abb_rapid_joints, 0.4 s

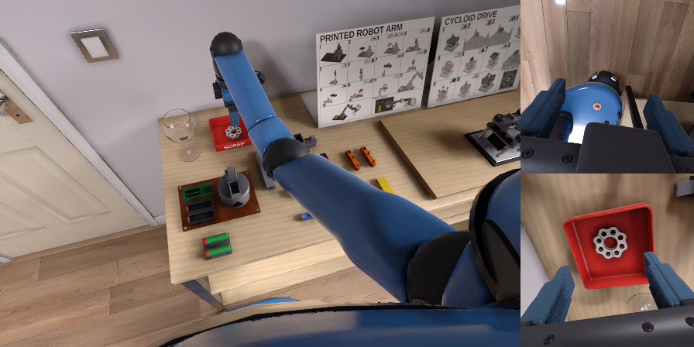R joints -12 54 58 0 -105 -78, 714 -86 962, 11 2 -99, -99 0 -11, 82. L joints 86 -2 115 0 -113 0, 103 548 792, 0 1 -100, 100 -8 0, 94. Torso joints 625. Base. Head -15 57. Camera 98 -18 1538, 53 -14 -84, -26 -97 0
T_ROB_R: MoveAbsJ [-11.7,53.6,57.7,-0.3,-105.1,-78.2], vmax, fine, tool0;
T_ROB_R: g_MoveTo 81.8;
T_ROB_L: MoveAbsJ [86.1,-2.0,115.1,0.0,-112.7,-0.4], vmax, fine, tool0;
T_ROB_L: g_MoveTo 94.0;
Set_torso [624.8];
Set_base [0.0,0.0,0.0];
Set_head [-14.8,56.9];

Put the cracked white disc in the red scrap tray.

T_ROB_R: MoveAbsJ [-11.6,54.6,61.6,-0.3,-110.3,-78.3], vmax, fine, tool0;
T_ROB_R: g_MoveTo 94.0;
Set_base [0.0,0.3,0.0];
